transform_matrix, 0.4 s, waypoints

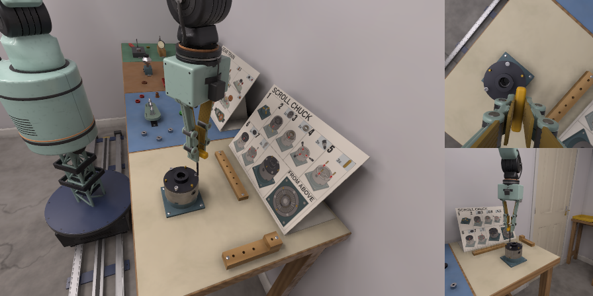R -219 -767 1048, 0 0 -100, 93 -36 0, 14. Base. Camera -640 -920 1419, 77 15 -62, 27 -96 9
matrix: 0.362 0.932 -0.001 -0.219 0.932 -0.362 -0.004 -0.767 -0.004 0.001 -1.000 1.048; gripper: 0.014
base: 0.000 0.000 0.000

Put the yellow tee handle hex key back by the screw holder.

matrix: 0.774 0.633 0.000 -0.219 0.633 -0.774 -0.001 -0.767 -0.001 0.001 -1.000 1.047; gripper: 0.011
